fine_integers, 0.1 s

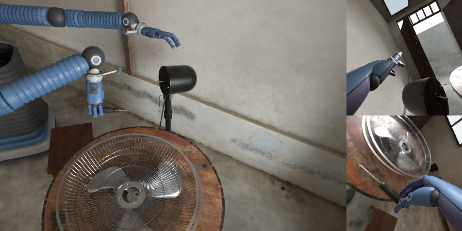R 708 -675 849, -6 28 -96, -22 -94 -26, 20, tips 14 28 144, 25 63 143, 7 63 144, -10 52 137. L 1040 -453 940, 25 -64 -72, -70 39 -59, 0, tips 62 -120 84, 33 -128 136, -18 -139 134, -20 -125 135. Camera 765 -1476 1616, 23 65 -73, 96 -29 5
70754,-67474,84925,-28461,3100,1322,2006,1364,2808,14404,2482,6282,14350,664,6346,14381,-970,5230,13722,104046,-45275,94005,12512,-25694,11411,0,6186,-12004,8367,3266,-12765,13638,-1802,-13882,13367,-2042,-12463,13548

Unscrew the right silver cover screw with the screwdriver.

68433,-68465,82500,-29714,4133,1402,467,1741,5376,14093,2095,4201,13511,532,5054,13789,-945,5193,13707,104137,-45274,94044,12512,-25682,11421,31,6155,-12075,8355,3307,-12750,13665,-2016,-13604,13459,-1847,-12649,13471
